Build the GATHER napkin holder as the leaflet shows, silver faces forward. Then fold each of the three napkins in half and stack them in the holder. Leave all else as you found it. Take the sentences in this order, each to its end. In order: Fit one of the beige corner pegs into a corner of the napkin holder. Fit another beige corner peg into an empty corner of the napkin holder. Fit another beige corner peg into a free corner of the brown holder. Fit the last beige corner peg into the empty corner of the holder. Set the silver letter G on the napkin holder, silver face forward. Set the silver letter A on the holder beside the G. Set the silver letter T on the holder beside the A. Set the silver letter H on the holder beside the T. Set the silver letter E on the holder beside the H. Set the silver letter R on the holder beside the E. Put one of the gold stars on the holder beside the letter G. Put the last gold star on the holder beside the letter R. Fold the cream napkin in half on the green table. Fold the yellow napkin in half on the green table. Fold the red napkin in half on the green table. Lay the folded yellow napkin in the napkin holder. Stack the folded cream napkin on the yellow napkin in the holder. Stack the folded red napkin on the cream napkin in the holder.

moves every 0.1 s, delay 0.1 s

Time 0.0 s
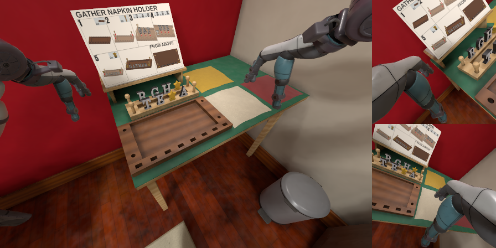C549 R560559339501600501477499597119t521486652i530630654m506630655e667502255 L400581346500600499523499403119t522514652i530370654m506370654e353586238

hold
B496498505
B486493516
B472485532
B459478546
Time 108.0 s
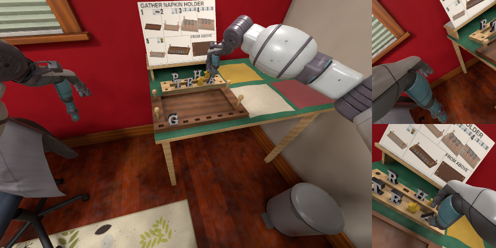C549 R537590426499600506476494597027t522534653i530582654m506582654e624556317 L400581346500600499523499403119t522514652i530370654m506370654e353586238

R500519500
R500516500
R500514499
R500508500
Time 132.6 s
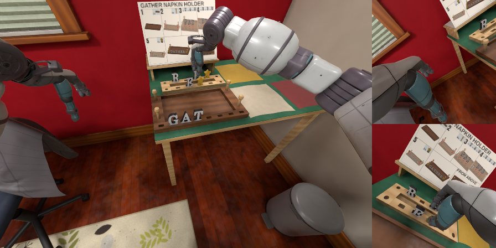C549 R516582420498600506476494597028t521534653i530583655m506582655e614555324 L400581346500600499523499403119t522514652i530370654m506370654e353586238

R501500534
R501500531
R500505526e486498507
R501511521
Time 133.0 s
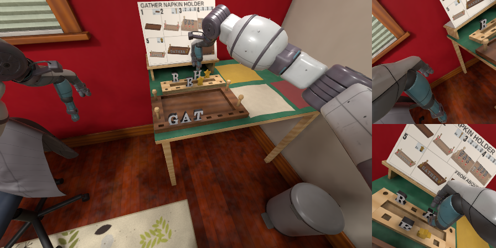C549 R516582433498600506476494597028t521534653i530583655m506582655e606554328 L400581346500600499523499403119t522514652i530370654m506370654e353586238

R501516513
R501519505
R500518501
R500515500
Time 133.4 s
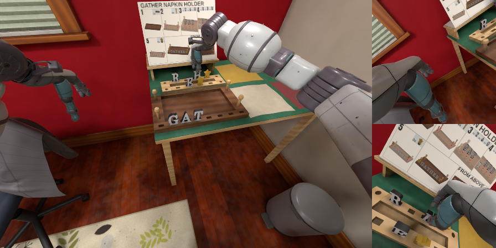C549 R516588439498600506476494597028t521534653i530583655m506582655e603556329 L400581346500600499523499403119t522514652i530370654m506370654e353586238

R500508500
hold
hold
hold
Rt500504500i500495500m500495500
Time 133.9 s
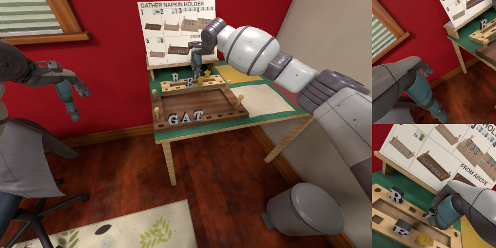C549 R516592439498600507476493597028t521534653i530583655m506582655e603558329 L400581346500600499523499403119t522514652i530370654m506370654e353586238

R499499499t500506500i500493500m500494500
Ri500493500m500494500
Rt500505499i500493499m500494499
Rt500505500i500493500m500494500
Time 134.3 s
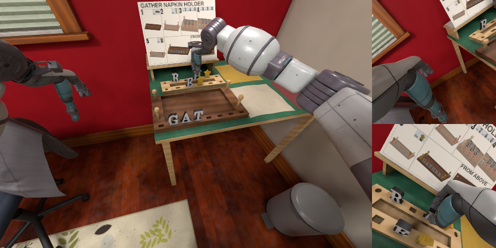C549 R516592438498600507476493597016t522539653i530575655m506576655e603558329 L400581346500600499523499403119t522514652i530370654m506370654e353586238

Ri500494500m500494500
Rt500500499i500498500m500499500
Rt500504498i500497498m500500498
Rt501509497i500496497m500499498
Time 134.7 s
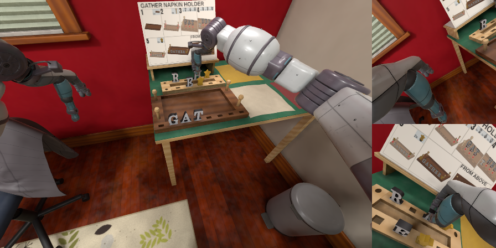C548 R516591438498600507476493597012t521540653i530571655m506572655e603558329 L400581346500600499523499403119t522514652i530370654m506370654e353586238

Rt501510498i500495498m500498499
Rt501509498
Rm500497499
Ri500494498
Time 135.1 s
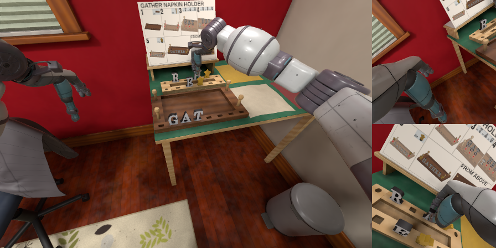C549 R516592438498600507476493597010t522542653i530572655m506573655e603558329 L400581346500600499523499403119t522514652i530370654m506370654e353586238

hold
hold
R500495500
R500490500
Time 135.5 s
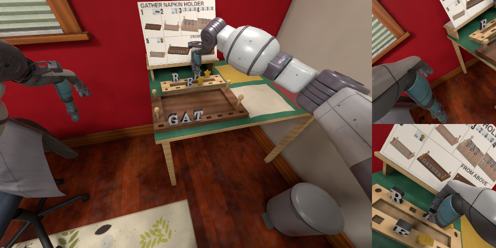C549 R516592438498600507476493597010t522542653i530571655m506573654e603558329 L400581346500600499523499403119t522514652i530370654m506370654e353586238

R500485500
R500483500
R500479500e499488503
R500477500e500485503
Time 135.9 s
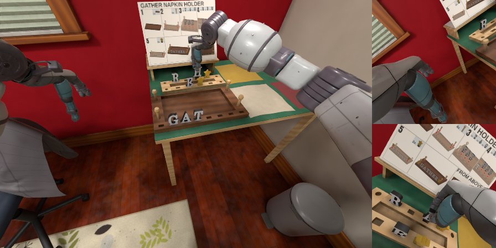C549 R516587438498600507476493597010t522542653i530571655m506573654e603556329 L400581346500600499523499403119t522514652i530370654m506370654e353586238

R500475500e499487503
R501475498
R501475493
R502477485
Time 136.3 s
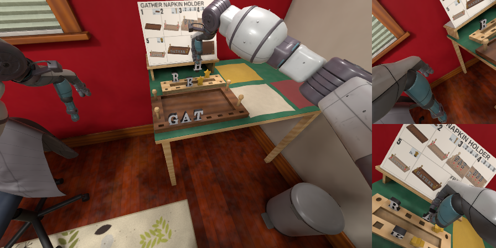C549 R516576438498600507476493597010t522542653i530571655m506573654e603551330 L400581346500600499523499403119t522514652i530370654m506370654e353586238

R503484476
R504492470500501499500
R504498466e522498489
R504500464
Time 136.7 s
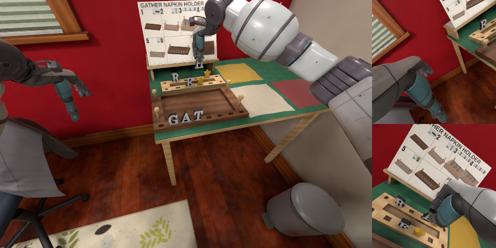C548 R517570429499600508476492597010t522542653i530571655m506573654e608549328 L400581346500600499523499403119t522514652i530370654m506370654e353586238

R504500462
R504501461499501500500
R504502461
R504504461
